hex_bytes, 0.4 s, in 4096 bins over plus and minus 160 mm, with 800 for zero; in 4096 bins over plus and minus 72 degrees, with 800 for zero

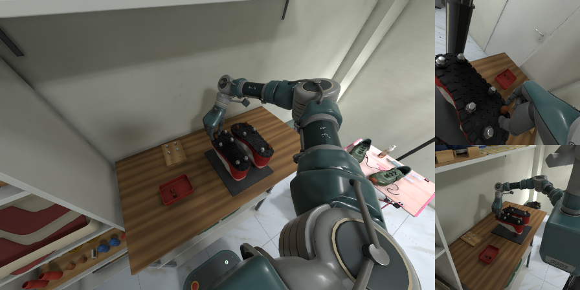R -9 486 478, 1 100 -1, -66 0 -75, 14, tips 15 26 124, 15 67 125, 6 43 74, -10 40 66, -21 39 60. Base. Head -30 49. Camera 678, 0 76 65, 100 0 0

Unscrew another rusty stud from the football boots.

8097F780D7F5803C5CDC0800800800800800800800800800800800800800800800800800800800800
